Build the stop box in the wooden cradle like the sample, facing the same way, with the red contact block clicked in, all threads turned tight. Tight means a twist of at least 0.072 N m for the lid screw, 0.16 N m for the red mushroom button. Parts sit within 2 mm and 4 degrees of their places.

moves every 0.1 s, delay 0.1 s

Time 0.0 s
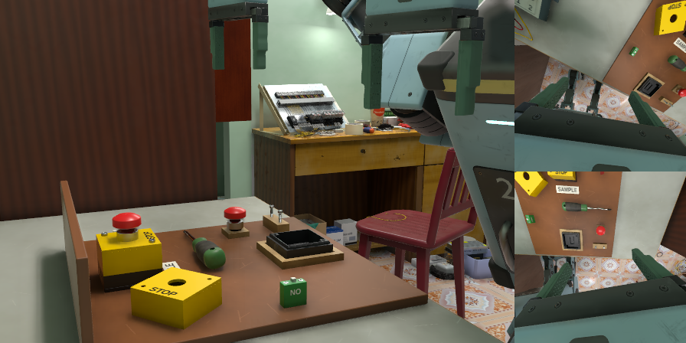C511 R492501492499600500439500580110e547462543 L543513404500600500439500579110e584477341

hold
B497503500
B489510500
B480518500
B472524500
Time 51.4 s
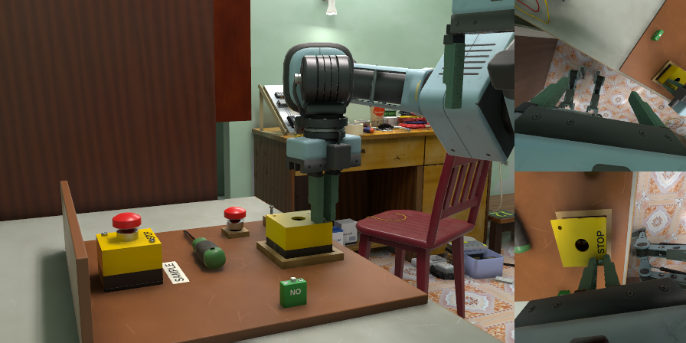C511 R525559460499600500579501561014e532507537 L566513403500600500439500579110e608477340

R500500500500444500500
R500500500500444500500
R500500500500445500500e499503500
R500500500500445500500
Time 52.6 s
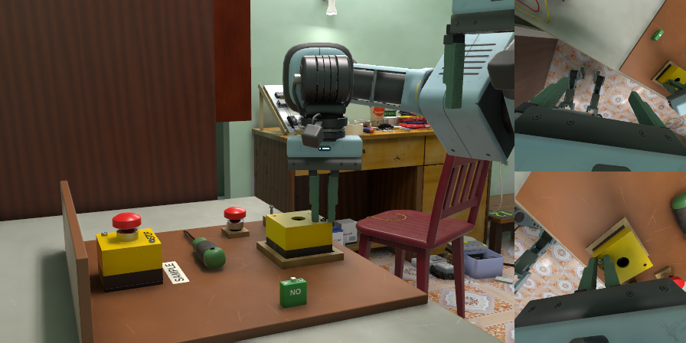C511 R525559460500600500400500498014e532507537 L566513403500600500439500579110e608477340

R500500500500444501500
R500500500500445500500
R500499500500445500500
R500500500500444500500
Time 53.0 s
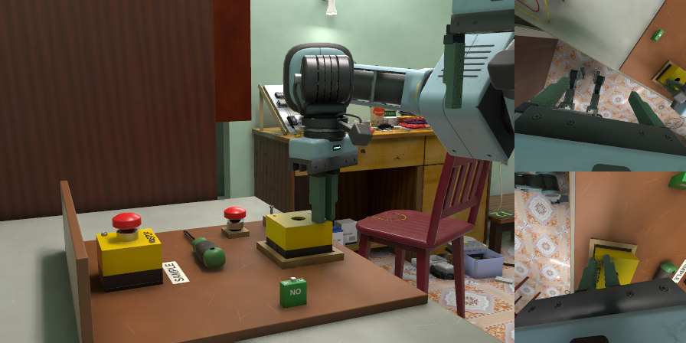C511 R525559460499600499434499425014e532507537 L566513403500600500439500579110e608477340

R500500500500444500500
R500500500500444500500
R500500500500444500500
R500500500500445500500e499503500
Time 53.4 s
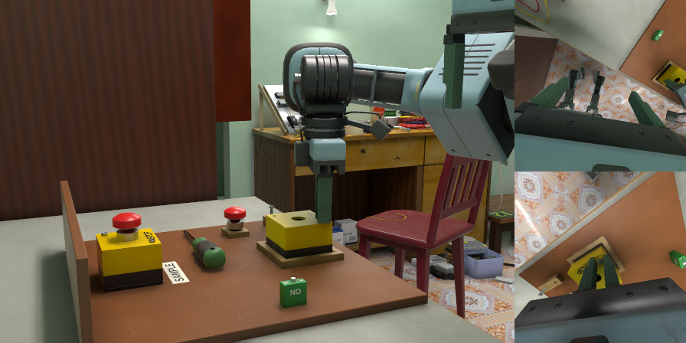C511 R525559460500600500512500401014e532507537 L566513403500600500439500579110e608477340

R500500500500445500500
R500500500500445500500
R500499500500444501500
R500500500500448500500
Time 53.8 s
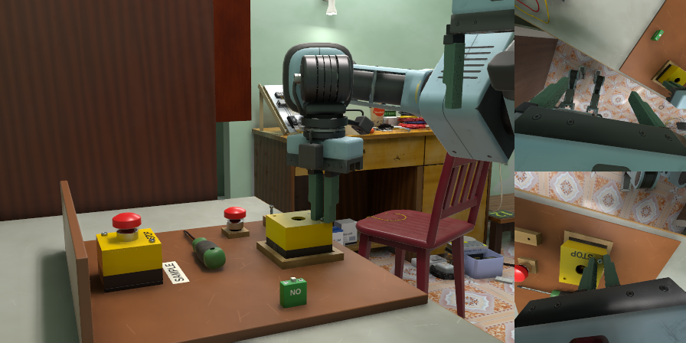C511 R525559460499600500582500442014e532508537 L566513403500600500439500579110e608477340

R500500500500468500500
R500500500500488500500
hold
R500500500500500500486
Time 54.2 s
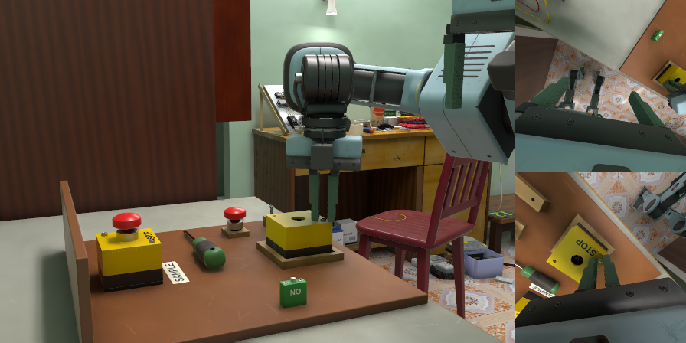C511 R525559460499600500598501479014e532507537 L566513403500600500439500579110e608477340

hold
hold
hold
R500500500500504500500
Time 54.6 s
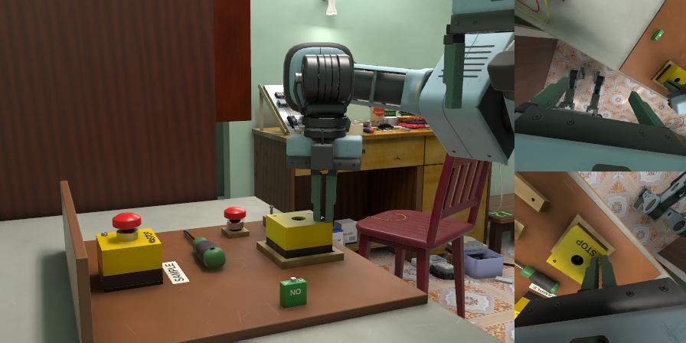C511 R525559460499600500598501478007e532507537 L566513403500600500439500579110e608477340

R500500500500523500500
R500500500500544500500
R500500500500554500500
R500500500500555500500
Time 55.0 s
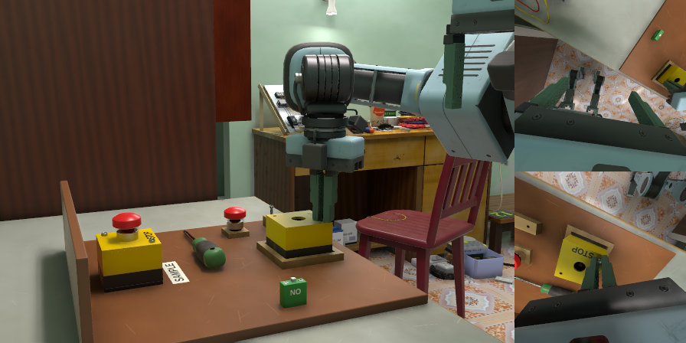C511 R525559460499600500579501439007e532507537 L566513403500600500439500579110e608477340

R500500500500556500500
R500500500500556500500e499503501
R500500500500555500500
R500501500500556500500
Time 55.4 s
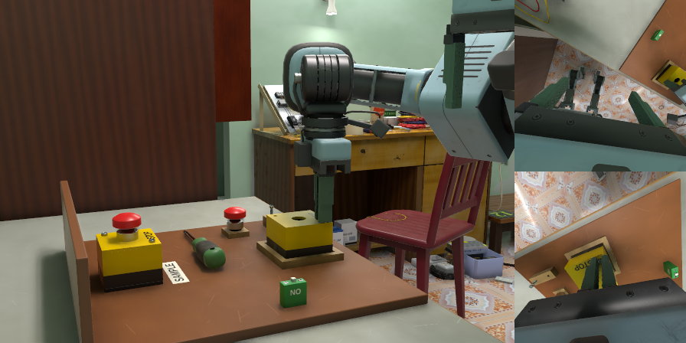C511 R525559460499600500508500400007e532507537 L566513403500600500439500579110e608477340

R500500500500556500500
R500500500500555500500
R500500500500556500500
R500500500500556500500
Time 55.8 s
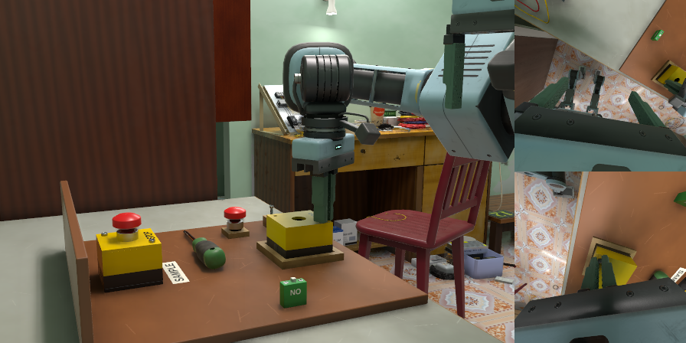C511 R525559460500600500431500427007e532507537 L566513403500600500439500579110e608477340

R500500500500556500500
R500500500500556500500
R499500500500556500500e499503500
R499501500500557500500
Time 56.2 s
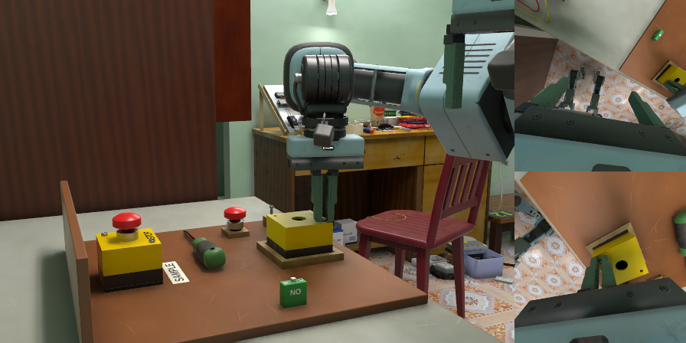C511 R525559460499600500400499502007e532507537 L566513403500600500439500579110e608477340

R499501500500556500500
R499501500500556500500
R499501500500556500500
R500501501501555500500
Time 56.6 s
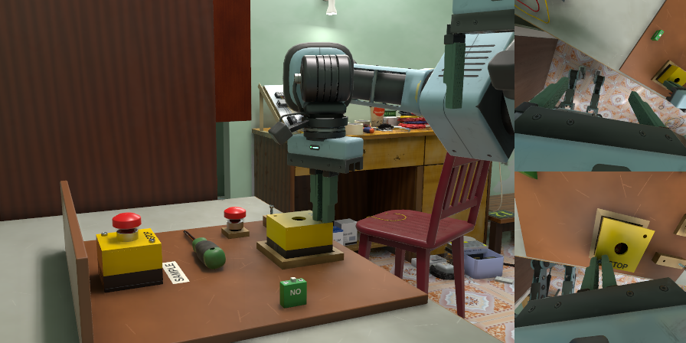C511 R525559459500600499435500576008e532507537 L566513403500600500439500579110e608477340

R500501501501556500500
R500501501500557500500
R500501500500556500500
R500501500500556500500
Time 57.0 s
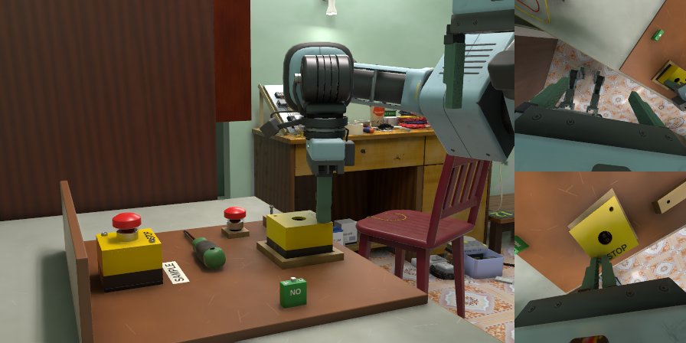C511 R525559460499600500513500599007e532507537 L566513403500600500439500579110e608477340

R500501500500556500500e499503500
R500501500500557500500
R500501500500556500500
R499501500500552500510
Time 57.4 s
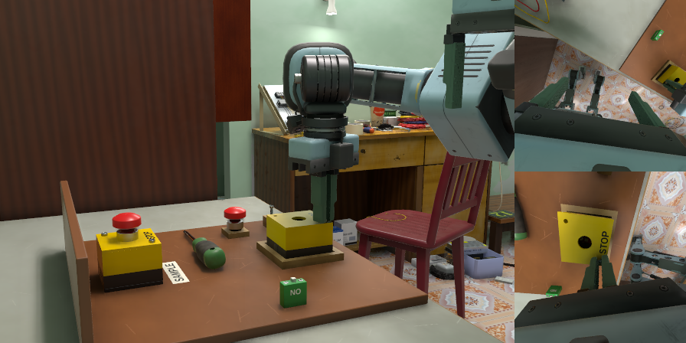C511 R525559460500600500582500558007e532507537 L566513403500600500439500579110e608477340

R499501500500533500507
hold
R501500500500502500500
hold
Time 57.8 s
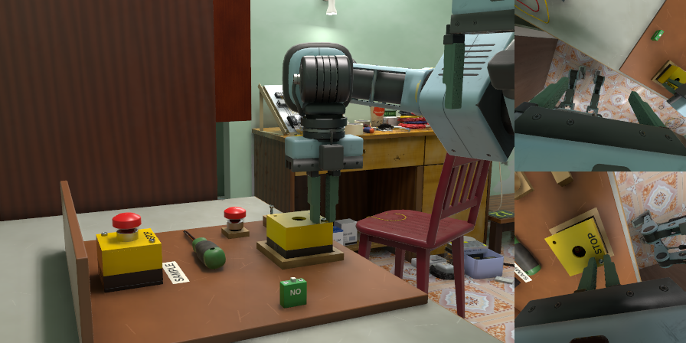C511 R525559460500600500598501521014e532507537 L566513403500600500439500579110e608477340

hold
hold
R500500500500478500500
R500500500500457500500
R500500500500450500500
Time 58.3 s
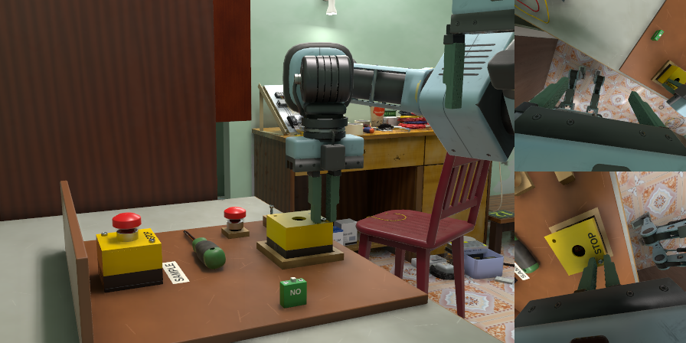C511 R525559460500600500594501534014e532507537 L566513403500600500439500579110e608477340

R500500500500448500500
R500500500500449500500
R500500500500449500500
R500500500500449500500e499504501
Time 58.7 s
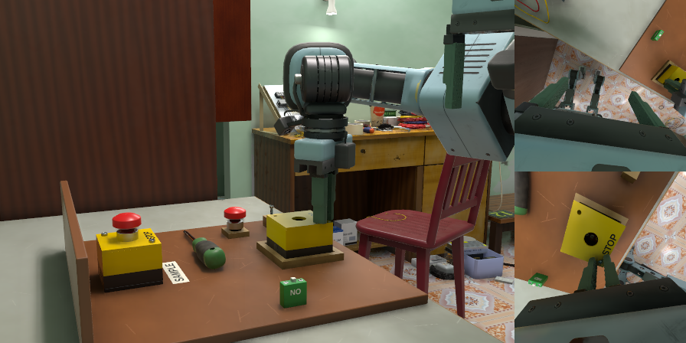C511 R525559460499600500545500589014e532507537 L566513403500600500439500579110e608477340

R500500500500448500500
R500500500500449500500
R499500500500449500500
R500500500500448500500
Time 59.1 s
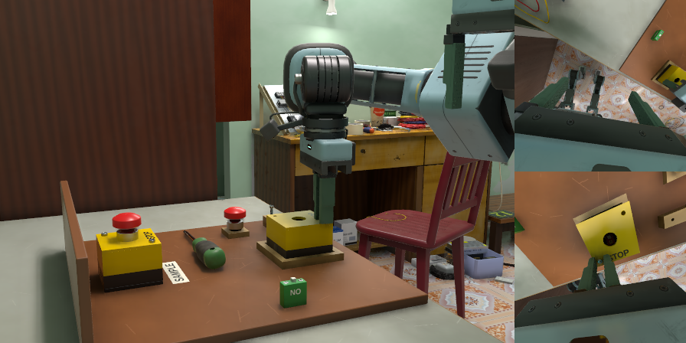C511 R525559460499600500470500595014e532508537 L566513403500600500439500579110e608477340

R500500500500448500500
R500500500500449500500
R500500500500449500500
R500500500500449500500
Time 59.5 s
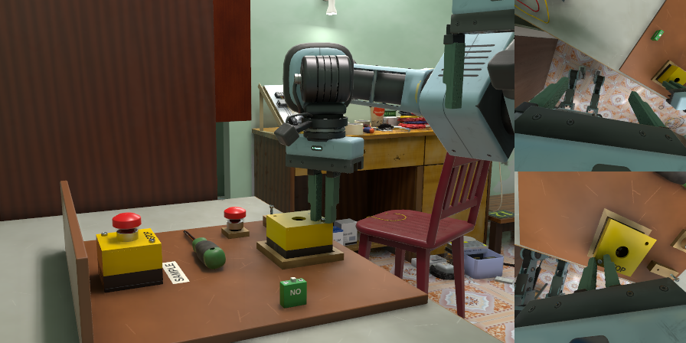C511 R525559460499600499412500548014e532507537 L566513403500600500439500579110e608477340

R500500500500449500500
R500500500500448500500
R500500500500448501500
R500500500500449501500e499503500
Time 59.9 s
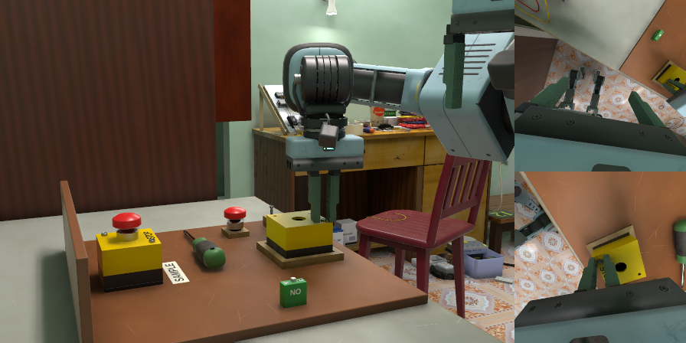C511 R525559460500600500404500472014e532507537 L566513403500600500439500579110e608477340

R500500500500449500500
R500500500501449500500
R500500500500449500500
R500500500500448500500
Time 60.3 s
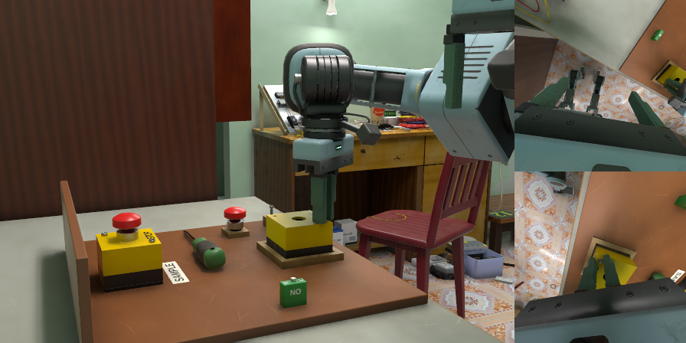C511 R525559460499600500450499413014e532507537 L566513403500600500439500579110e608477340

R500500500500452500500
R500500500500470500500
R500500500500489500500
hold
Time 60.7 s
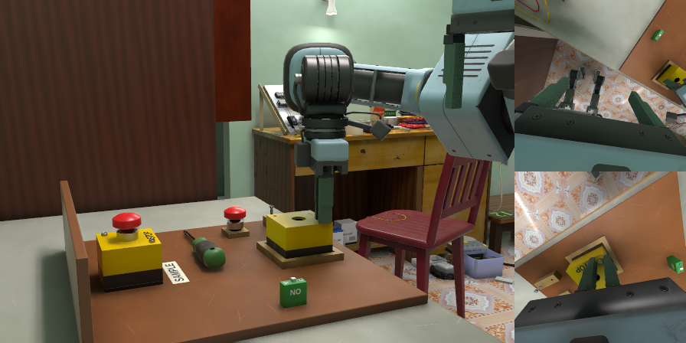C511 R525559460499600500512500401014e532507537 L566513403500600500439500579110e608477340

R500500500500500500486
R500500500500501500500
hold
hold
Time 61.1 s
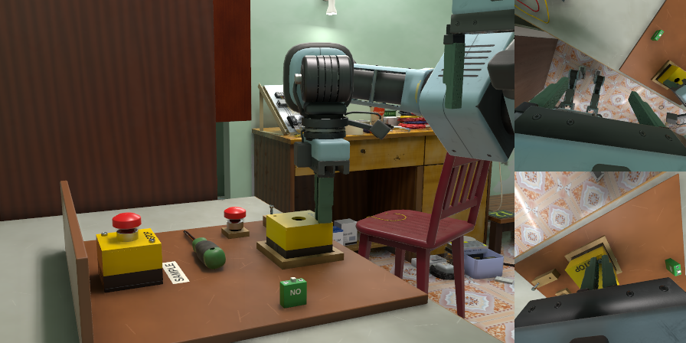C511 R525559460499600500513500401008e532507537 L566513403500600500439500579110e608477340

R500500500500504500500
R500500500500523500500
R500500500500544500500
R500500500500553500500
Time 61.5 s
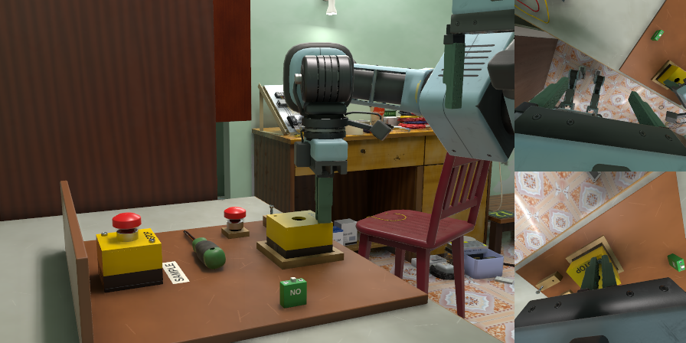C511 R525559460499600500499500400008e532507537 L566513403500600500439500579110e608477340

R500500500500554500500
R500500500500555500500e499503500
R500500500500556500500
R500500500500556500500
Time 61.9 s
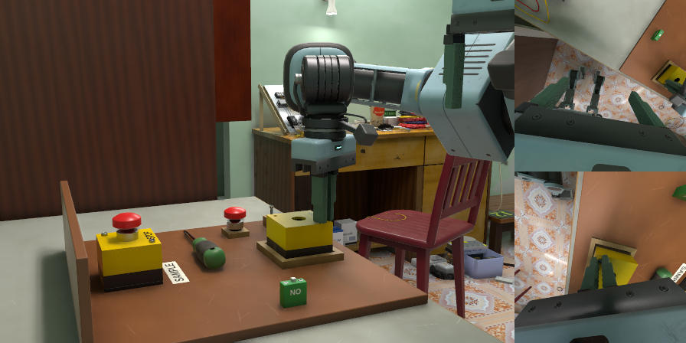C511 R525559460499600500427499431008e532507537 L566513403500600500439500579110e608477340

R500500500500556500500
R499500500500555500500
R499500500500555500500
R499500500500556500500
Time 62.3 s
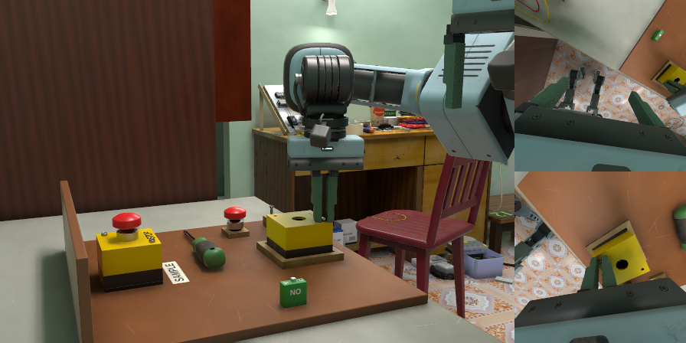C511 R525559460499600500400499507008e532507537 L566513403500600500439500579110e608477340

R499500500500556500500
R499500500500556500500
R499500500500556501500
R500501500500555501500e499503500
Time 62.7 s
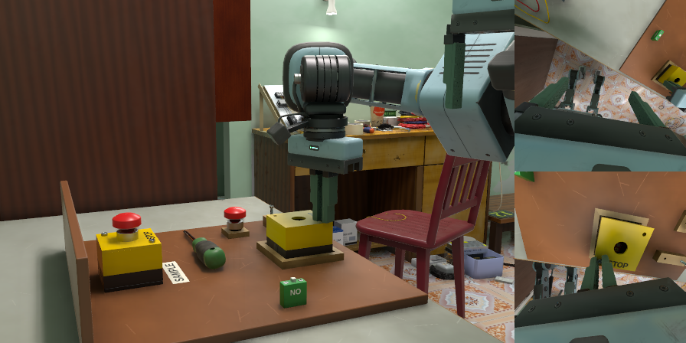C511 R525559460500600500438500579008e532507537 L566513403500600500439500579110e608477340

R500501501500555500500
R500500501500556500500
R500500500500553500510
R500500500500533500506
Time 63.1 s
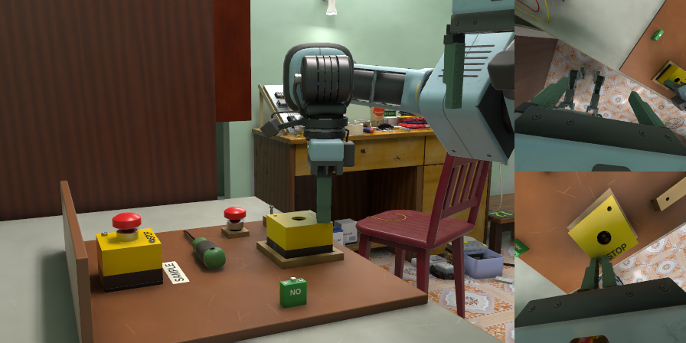C511 R525559460499600500516500599008e532507537 L566513403500600500439500579110e608477340

R500500500500512500500
hold
hold
hold
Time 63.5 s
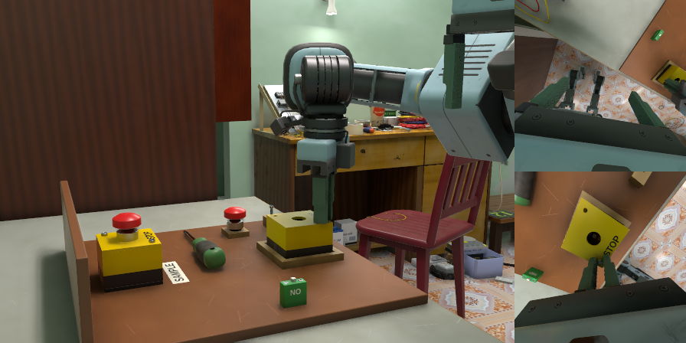C511 R525559460499600500544500590014e532507537 L566513403500600500439500579110e608477340

R500491501500488500500
R498483503500476500508
R493486515500466500500
R488494527500459500500
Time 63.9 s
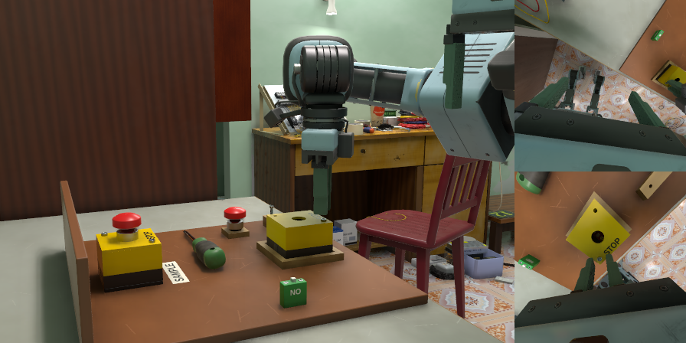C511 R524555461499600500521500598022e533507537 L566513403500600500439500579110e608477340

R486500532500457500500
R485502532500457500500
R485503532501457500500e520524516
R486504532501457500500e519521512
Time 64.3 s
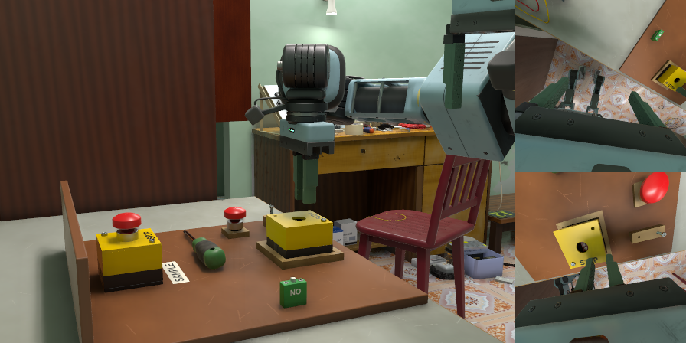C511 R518554475499600499458501591022e541518545 L566513403500600500439500579110e608477340

R486505532501457500500e519520511
R486505532500457500500e519519510
R486506532500457500500
R486507531501457501500e517510508
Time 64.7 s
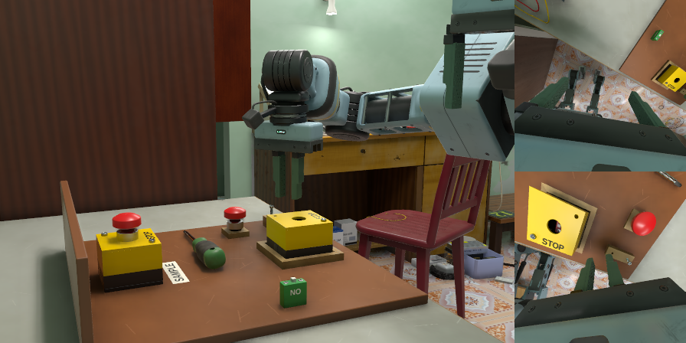C511 R512556489500600499412500548022e550527551 L566513403500600500439500579110e608477340

R486507531501457501500e518501510
R488508527501463500500e515497509
R491508520500471500500e510500505
R495506511500481501500
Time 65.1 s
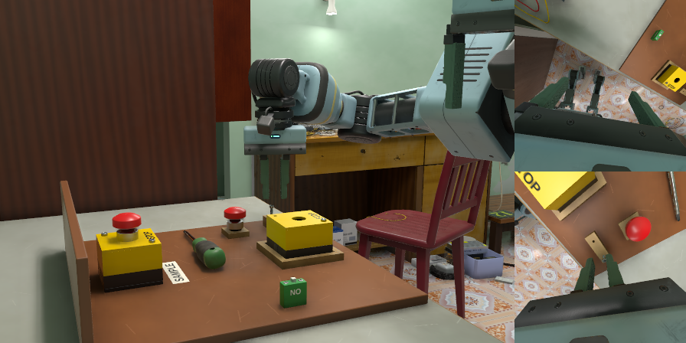C511 R507560501500600500400500492022e557529554 L566513403500600500439500579110e608477340

R498503504
hold
hold
R500506499
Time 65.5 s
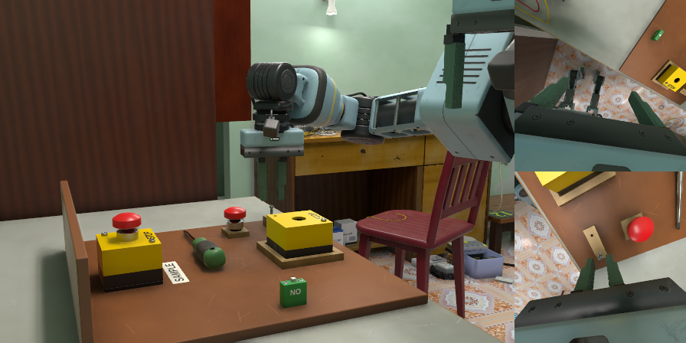C511 R506561503499600500402499481022e559530555 L566513403500600500439500579110e608477340

R500511499
R500510500
R500506500
hold
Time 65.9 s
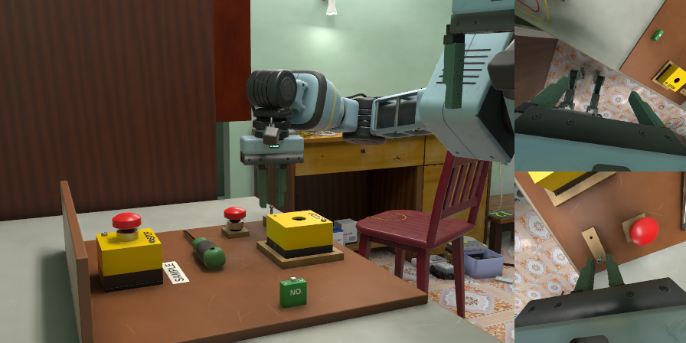C511 R506564503499600500402499481022e559531555 L566513403500600500439500579110e608477340

hold
R500500500500499499478
hold
R500500500500500500500
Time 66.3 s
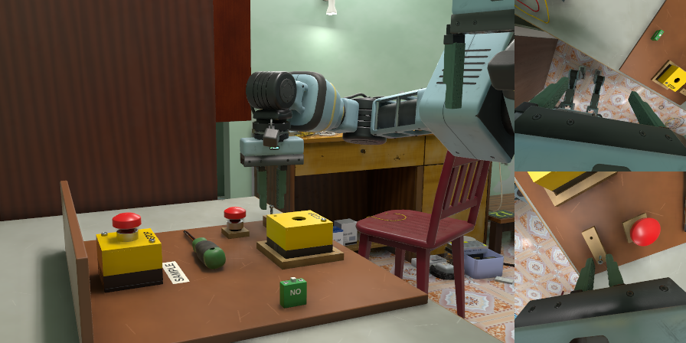C511 R506565503499600500402499480022e559531555 L566513403500600500439500579110e608477340

hold
hold
hold
hold
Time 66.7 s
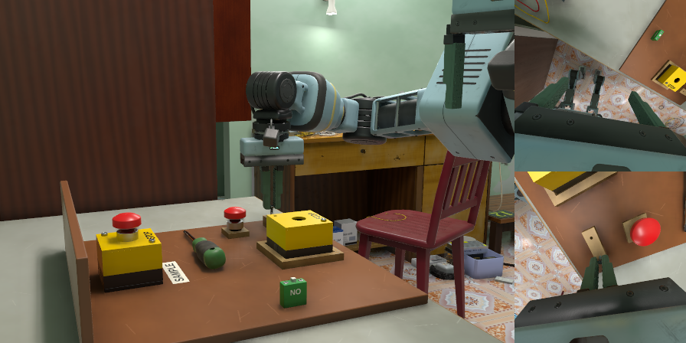C511 R506565503499600500402499481008e559531555 L566513403500600500439500579110e608477340

hold
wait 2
R500491500500488500500
R499482500500475500500
R499473499500463500500e492489498
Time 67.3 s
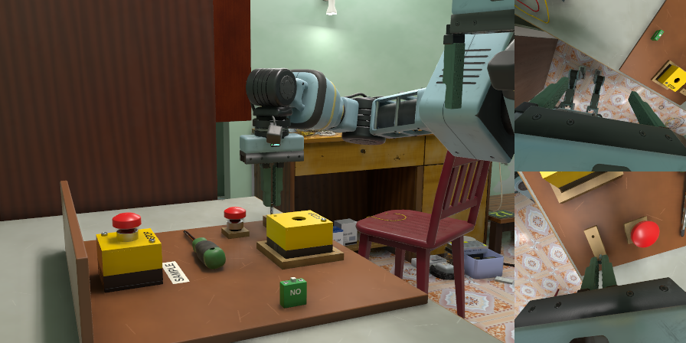C511 R506562503499600500405499469008e559531555 L566513403500600500439500579110e608477340

R500468495500454500500e490485498
R500473484500449500500e483482494
R500482472500449500500
R501488465500448500500
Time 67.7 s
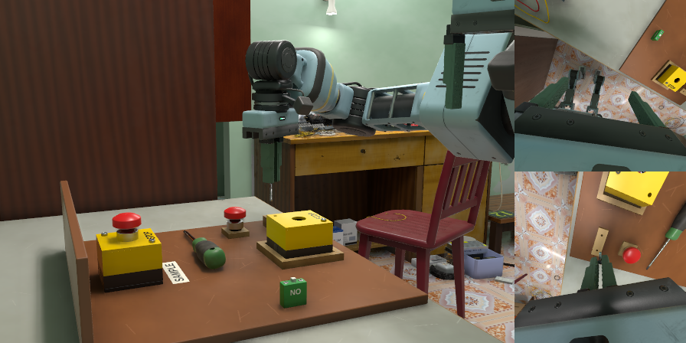C511 R506551498499600500447499415008e554525554 L566514403500600500439501579110e608477340

R501490464500449500500
R501491464500449500500
R501493464500449500500
R501494464499449500500
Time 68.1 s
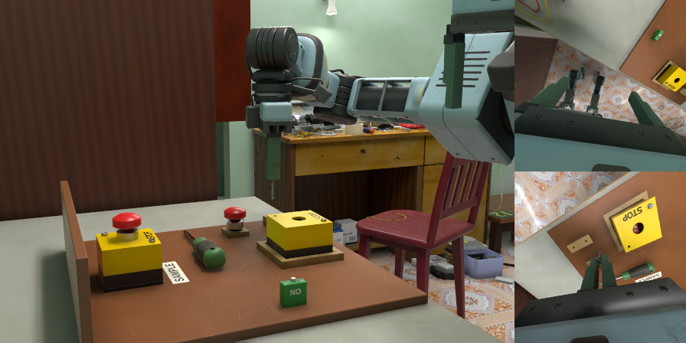C511 R506546482499600500521500402008e543518547 L566513403500600500439501579110e608477340

R500496465499451500500
R500500473500461500500
R500502483500473500500
R501502492500486500500
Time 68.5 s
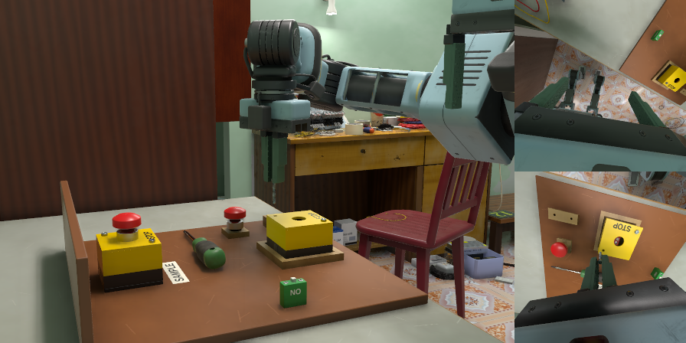C511 R506545469499600500576501435008e535510540 L566513403500600500439501579110e608477340

hold
hold
hold
R500506501500495500500
R501511501500490500500
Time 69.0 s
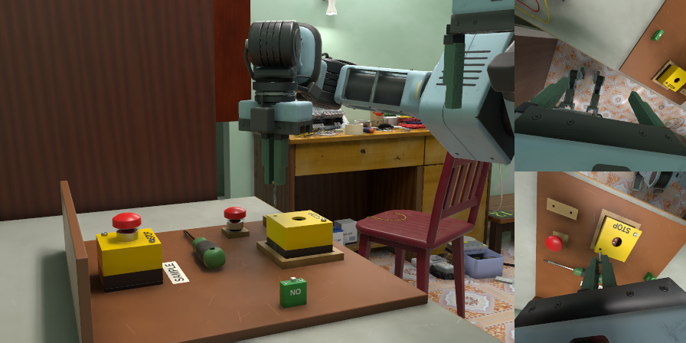C511 R507546468499600500581501441008e533509538 L566513403500600500439500579110e608477340

R501509501500491500500
R500505500499495500500
R500505500
R500506500500499500500
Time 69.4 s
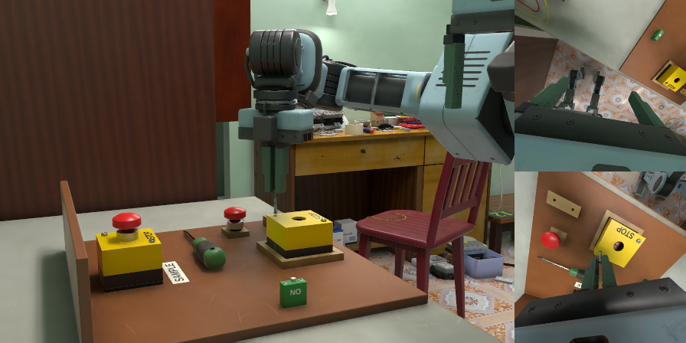C511 R507549468499600499587501451008e534510539 L566513403500600500439500579110e608477340

hold
hold
hold
hold
R500509500
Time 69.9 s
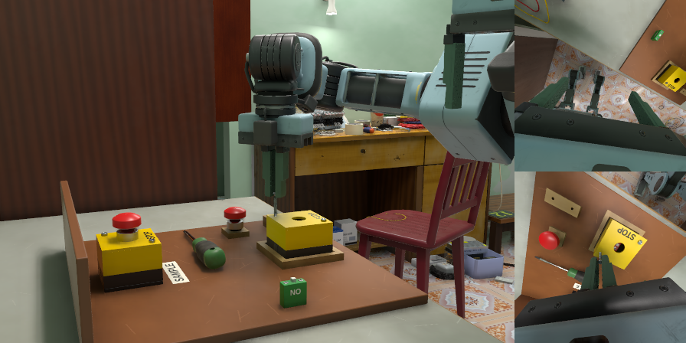C511 R507551468499600499588501452008e534511539 L566513403500600500439500579110e608477340

R500517500
R500517501
R500512500
R500509500
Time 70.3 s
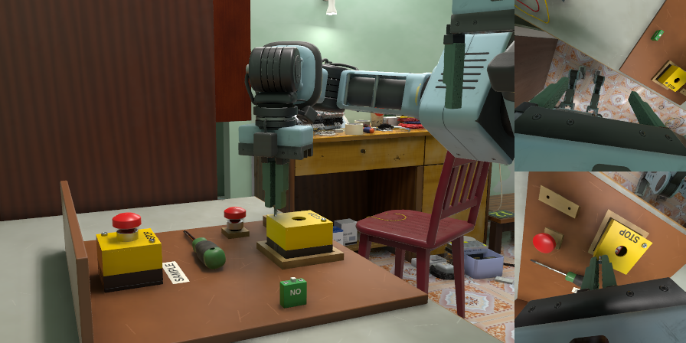C511 R507556468499600499588500452008e535512540 L566513403500600500439500579110e608477340

R500507500
R500504500
hold
hold
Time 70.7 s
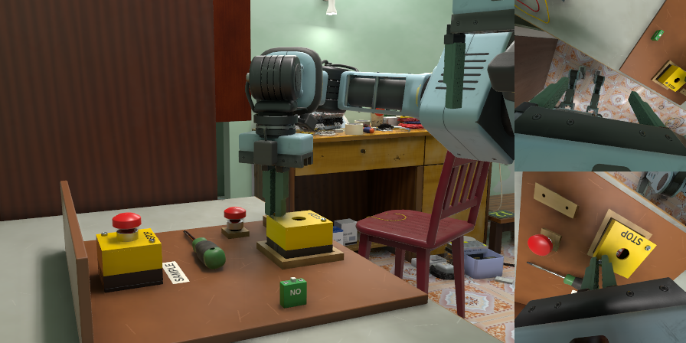C511 R507559468499600499588501452008e535512540 L566513403500600500439500579110e608477340

R500502500500523499500
R500502500500547499500
R500502500500556500500
R500502500500556500500
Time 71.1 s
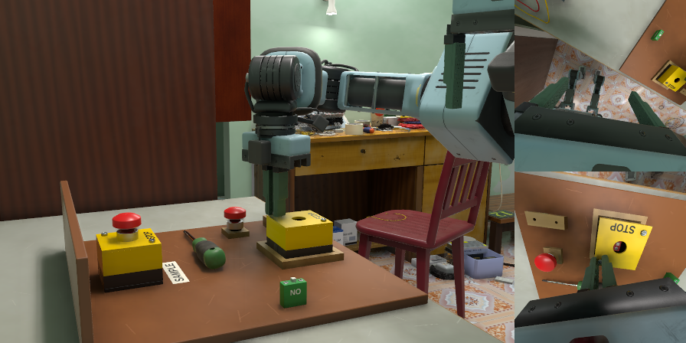C511 R507559468499600499559500419008e535512540 L566513403500600500439500579110e608477340

R500502501500557500500
R500502501500557500500
R500502500500556500500
R500501500500556500500
